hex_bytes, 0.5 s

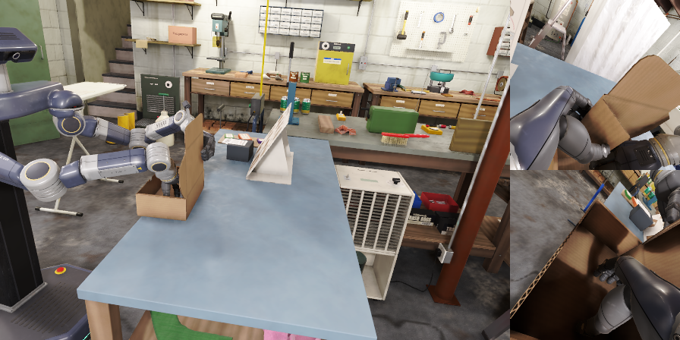R -240 558 1006, 6 100 0, 15 -1 99, 81, tips 14 -3 124, 21 94 125, 4 93 125, -13 95 121, -28 95 107. L -169 410 1122, -8 35 -93, -100 0 9, 33, tips 13 -9 124, 21 -58 126, 4 -58 126, -12 -58 122, -28 -58 109. Base. Camera 575, 3 38 92, 100 -7 0

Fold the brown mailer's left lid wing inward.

8008008008008008002FA8008008008008008008008008008008008008008008008117F681E800800800FFF8255D57827F39307878008867C180B8787CC80A81E800800800800
